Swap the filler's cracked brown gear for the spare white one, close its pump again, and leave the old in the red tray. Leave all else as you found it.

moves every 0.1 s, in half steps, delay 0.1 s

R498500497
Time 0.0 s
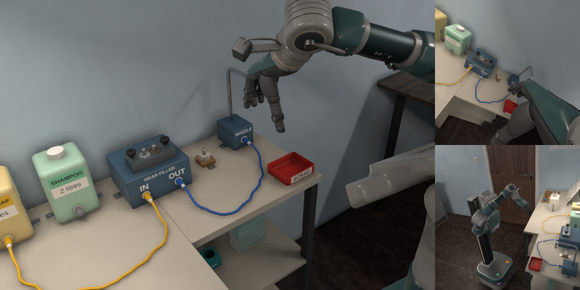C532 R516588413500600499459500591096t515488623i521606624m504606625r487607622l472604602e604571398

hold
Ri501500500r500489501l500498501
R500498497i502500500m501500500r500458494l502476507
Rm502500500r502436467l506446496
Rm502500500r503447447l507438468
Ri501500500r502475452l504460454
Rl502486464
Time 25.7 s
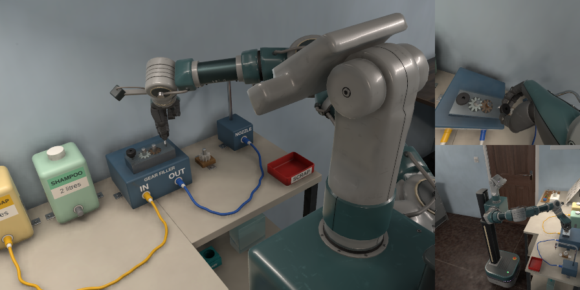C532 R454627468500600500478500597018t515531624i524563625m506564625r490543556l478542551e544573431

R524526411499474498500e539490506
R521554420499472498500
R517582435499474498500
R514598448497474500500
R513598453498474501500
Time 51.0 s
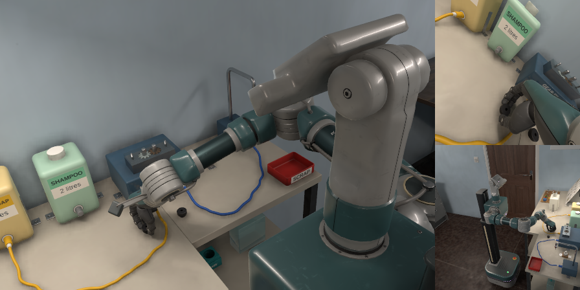C532 R443668423500600499438500578021t515528624i524563626m506564625r490543556l478542551e534600434

Rt500498500i500503500m500503500
R500494497t500491500i500509500m500508500r500498504l500499503
R500484497t500486500i500514500m500513500r500499503
R499470498t500483500i500517500m500517500r500498507l501498506
R499458498t500484500i499516500m500516500r500500504l501499504
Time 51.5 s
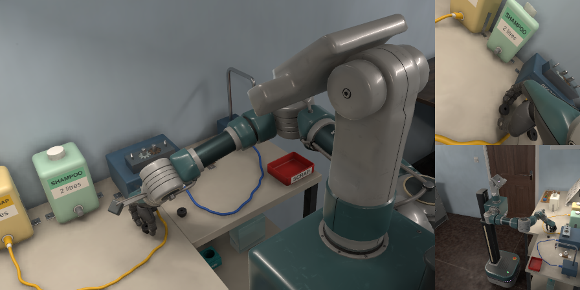C532 R443666423500600500438500579042t515518624i524576626m506575625r490542559l478541553e535599435

R498452504r500500504l500500503
R499446513r500500502l500500502
R501430522r500500502
R499410528500502500500
R499402536502504499500r500500502l501500501
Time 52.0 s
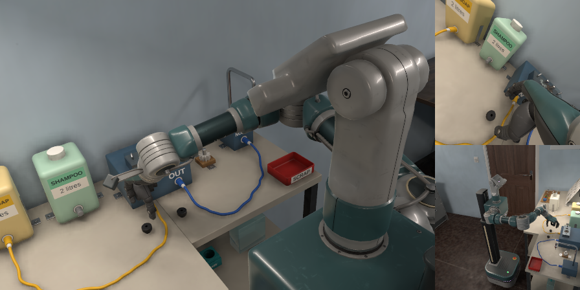C532 R443650426500600500438500579069t515505624i523588626m507588625r490541564l478540558e537592435

R499404543502506499500l501500501
R498420558500506500500r500499501
R499442576500504500500
R499472593500504500500l500499501
R499494600500506500500
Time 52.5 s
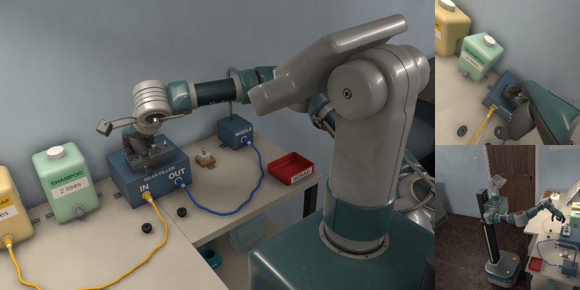C532 R443630443500600500442500581069t515505624i523588626m507588625r490541566l479540559e541583434

R500506592
R500504577503504500500
R500506557
R498510541
R498522521500502500500
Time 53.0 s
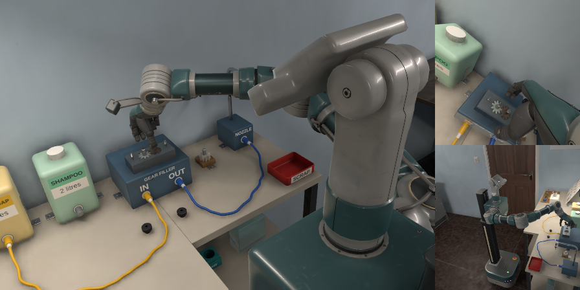C532 R443631464500600500445500583069t515505624i523589626m507588625r490540566l478539560e540586435

R498532504
R499532496
R502522496
R500510497
hold
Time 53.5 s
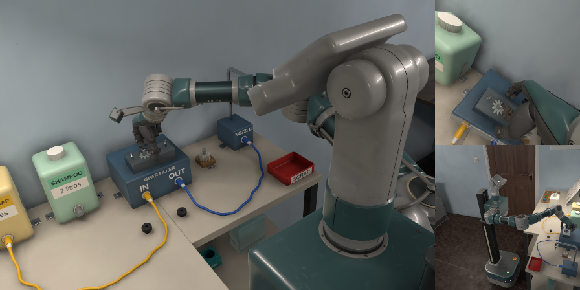C532 R443638466500600500445500584069t515505624i523589626m507588625r490540566l478539560e540590435

hold
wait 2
Rt500506500i500496500m500494500
Rt500512500i500490500m500489500
Rt500513500i500489500m500488500
Rt500505500i500490500m500495500
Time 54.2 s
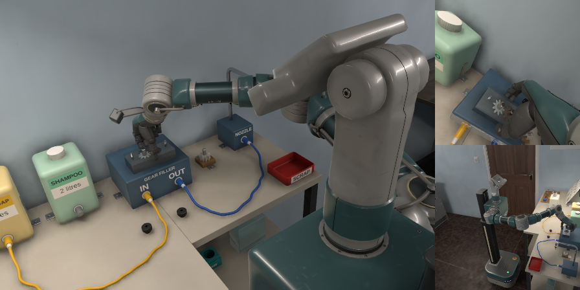C532 R442638466500600500445500584055t515512624i523582626m507581625r490540566l478539560e540590435

Ri500500499
Rt500510499i500497499m500495498r500500498l501501498
Rt501518498i499493499m499491498r500500497
Rt501521497i499491499m499490497l501501497
R500496497t501521497i499489499m499488498r500500497l501500497
R500492497r500500497
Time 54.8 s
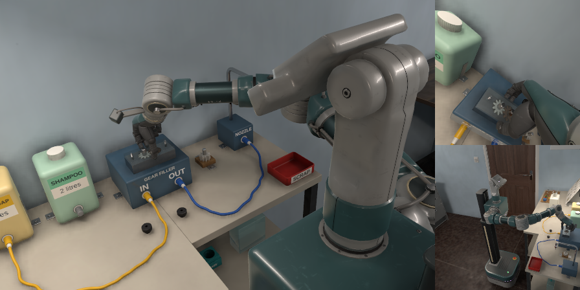C532 R442638466500600500445500584051t515514624i523580625m506580625r490540563l479540557e540590435

R500484497l500500498
R500476497r500500497l500500498
R499470496
R499466496m500488497r500501497l500501498
R509472496
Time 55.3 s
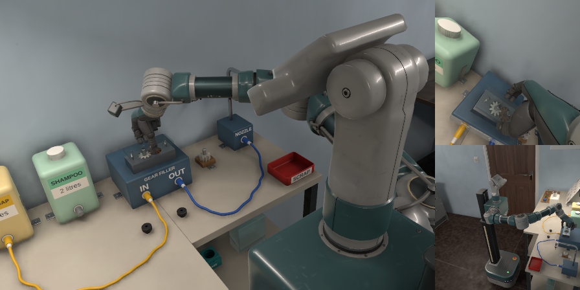C532 R442633466500600500445500584051t515514624i523580625m506580626r490540559l479540554e540588435

R527486493
R550494490r500501498l500501498
R572496487
R590494484
R600496481t502521496r500501499
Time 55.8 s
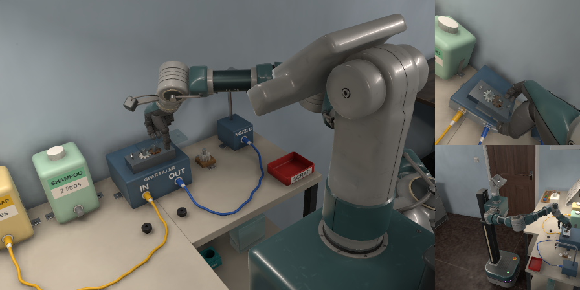C532 R455630464500600500445500584051t515514625i523580625m506580625r490542556l478541551e550586437

R602504480
R597522480
R586548481
R571572485
R555586487
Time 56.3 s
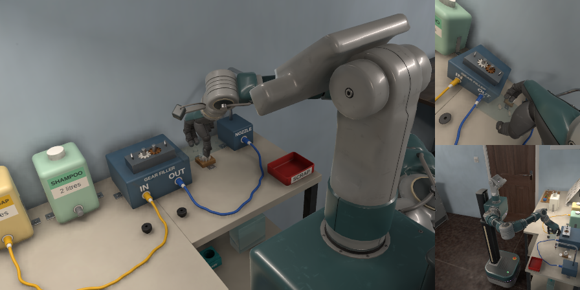C532 R480637460500600500445499584051t515514624i523580625m506580625r490542556l478541551e576588440

R544592490
R537586490
R531574492
R524558492
R518542494e513516498
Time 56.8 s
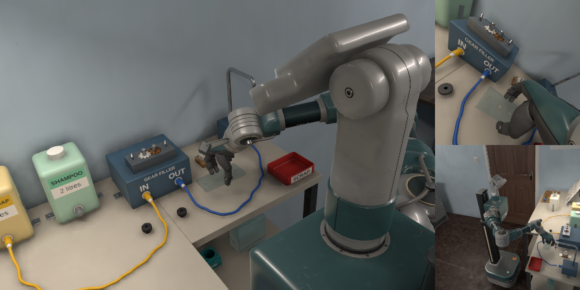C532 R491659458500600500445500584051t515514624i523580625m506580625r490542556l478541551e587599439

R509532496e512508499
R505530496
R500528497
R499520498
R499512498
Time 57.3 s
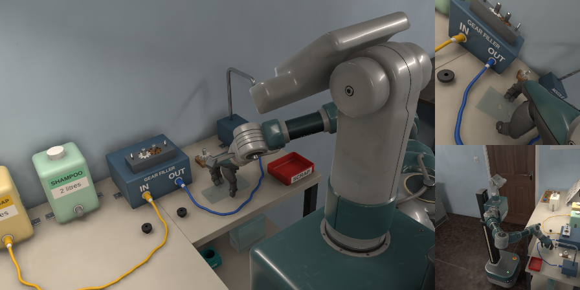C532 R493668458500600500445500584051t515514624i523580625m506580625r490542556l478541551e589603439

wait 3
Rt500521497m500489498
hold
hold
R499498498
hold
hold
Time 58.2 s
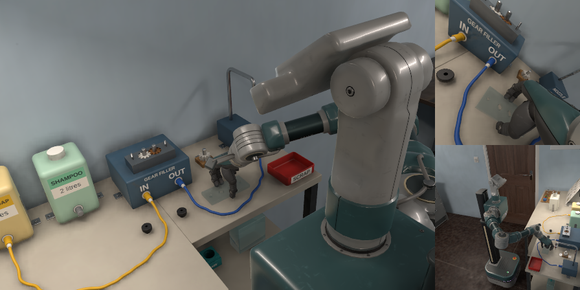C532 R493669458500600500446500584051t515513624i523579625m506579625r490542556l478541551e589603439

hold
R501502494500502500500t501520497i500492499m500491498
R501504494t500509499i500496500m500496499
Rt500499500i499500500m500499500
R500506497i500501500m500501500
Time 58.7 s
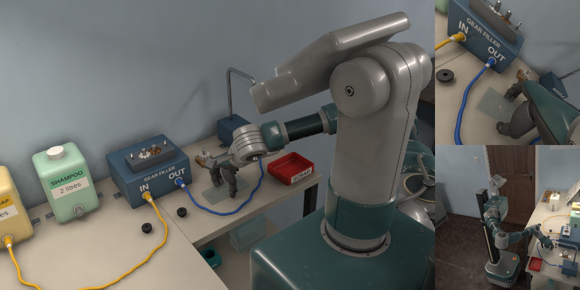C532 R493669458500600500446500584052t514513624i524580625m506580625r490542556l478541551e589603439

Rt500498500i500502500m500501500
R500504497t500498500i500503500m500503500
R500498497t500496500i500504500m500504500
R500490497t501495500i500506500m500506500r500500503l500500503
R500474497t501497500i500506500m500505500r500499503l500499503
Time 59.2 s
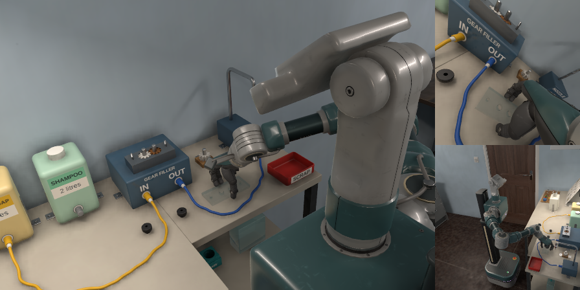C532 R493668458500600500446500584059t514509624i523583625m506583625r490542556l478541551e589603439

R498458497t501499500i500502500m500502500r500498507l501498506
R489452498t500501500r500499504l500499504
R480448503500498500500r500499503l500500503
R469434505i500499500r500500502l500500502
R460416507
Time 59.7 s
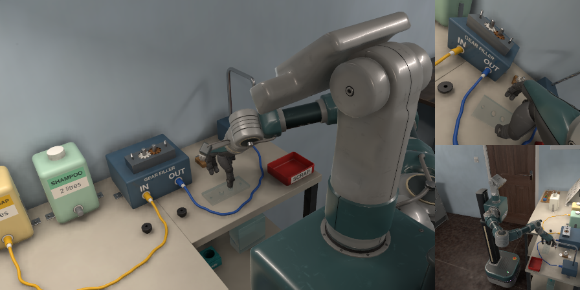C532 R490657458500600500446500584063t515508624i523586625m506586625r490541562l478540557e588599439

R453408507r500500502
R447408509r500500502l501500501
R438416511e443460500
R428428513r500500502e429462498
R415450516l500499501
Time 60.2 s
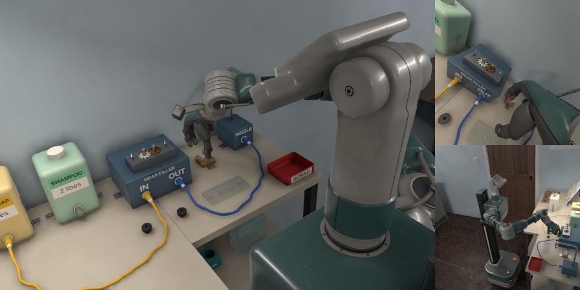C532 R476634462500600500445500584063t515508624i523586625m506586625r490541565l479540559e576589440

R405474520
R407490519
R417496516
R434496511
R449498508
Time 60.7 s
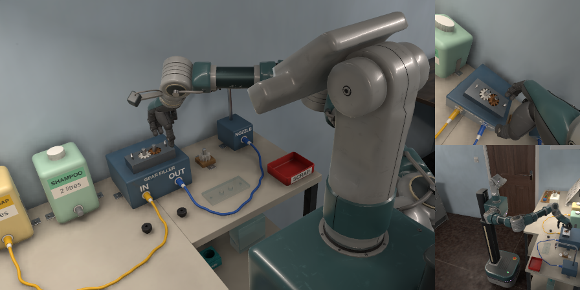C532 R453629467501600499445501584063t515508624i523586625m506586625r490540566l479539560e552586438

R465498506
R478498504
R490498500
hold
hold
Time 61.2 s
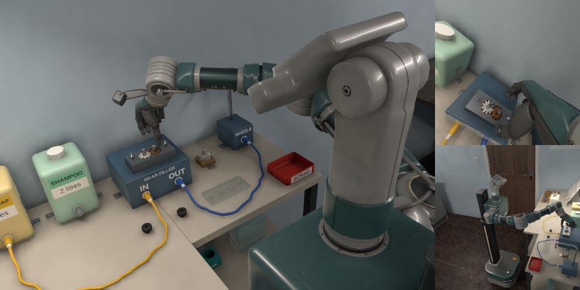C532 R446629468500600499445501584063t515508624i523586625m506586625r490540566l479539560e543586436

hold
hold
R498514497t500506500i500494500m500495500
R498526497t500512500i500489500m500489500
R500532497t500512500i500488500m500488500
R500528497t500511500i500488500m500488500
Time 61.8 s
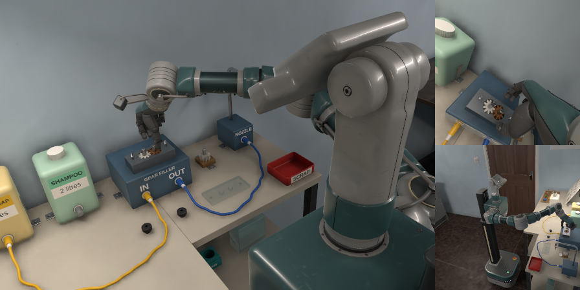C532 R445632468500600499445500584049t515515624i523578625m506579625r490540566l479539560e543588436

R500522497t500510500i500488500m500488500
R499516496503500500500t500509500i500488500m500488500
Rt500510500i500488500m500488500
R500502497t500510500i500495500m500495500
Rt500509500i500494500m500495500
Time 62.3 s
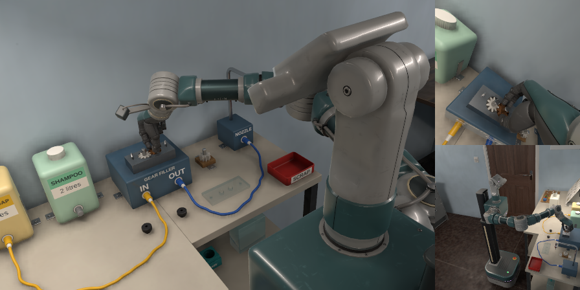C532 R446637468500600500445499584016t515530624i523561626m506561625r490540566l479539560e543590436

Rt500504500m500496500
Ri500498500m500498500
Rt500505498i500497499m500497499r500500499l500501499
Rt501508497i499496498m500496498r500500497l501500497
Rt500505498i500498499m500498499
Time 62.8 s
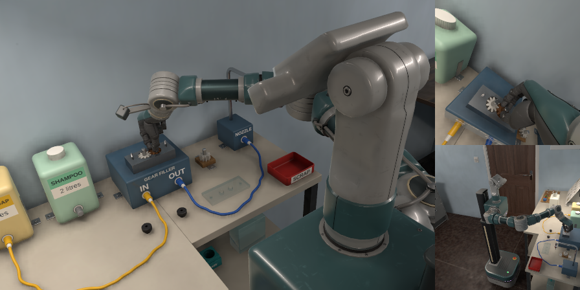C532 R446637468500600500445499584006t515536624i524557625m506558625r490540566l478539559e543590437

Rt500504499i500498499m500497499r500500497l501500497
R500492497t500505498i500497499r500500497l501500497
R500486497
R499478498m499496498r500500497l500500498
R498474497r499500497l500501498
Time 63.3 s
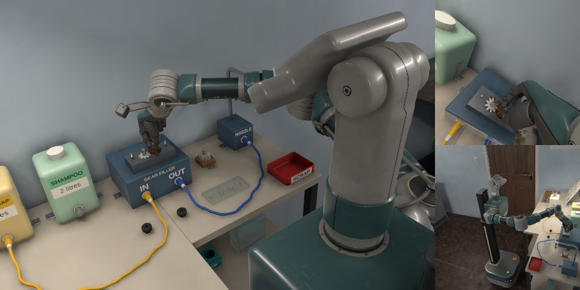C532 R446635468500600500445499584005t515537623i524556625m507558625r491540561l480539555e543589436

R499468496
R502466496
R506462498r500501498l500501499
R516460498t501506499
R546468498l500501499
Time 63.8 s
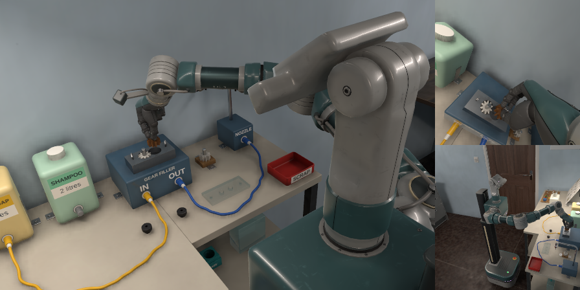C532 R447627468500600501445499584004t515537623i524555625m506557625r490541558l479540553e543586436

R579482499r500501499l500501499
R601492502t500506498i499497499
R608498502497500500500t500507498m500496498r500501499
R606514502r500501499
R603528501m500495498
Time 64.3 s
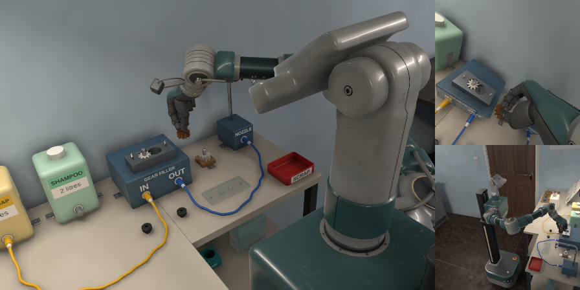C532 R470624469499600500445500584004t515538624i524555625m506557625r490542557l478542551e564584439

R603540501
R603542501
R601542502
R600540501
R600542501e596524469
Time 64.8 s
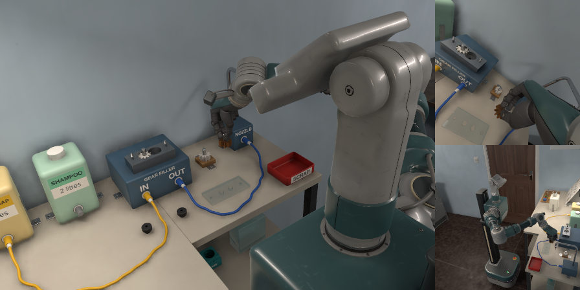C532 R498634471499600500445500584004t515537624i524555625m506557625r490542556l478542551e591591437

R600542501
R601540502
R601542502
R593538501
R582532499
